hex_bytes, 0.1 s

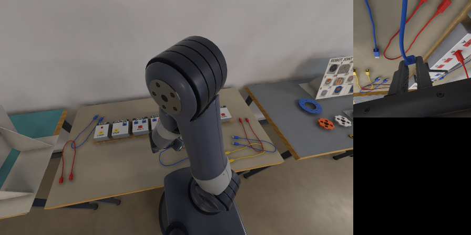R 18 636 311, 38 84 39, -72 0 70, 15. Base. Head -10 54. Camera 770, 0 81 59, 100 0 0

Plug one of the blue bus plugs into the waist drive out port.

87088D7777C08B7766FFF800800800800800
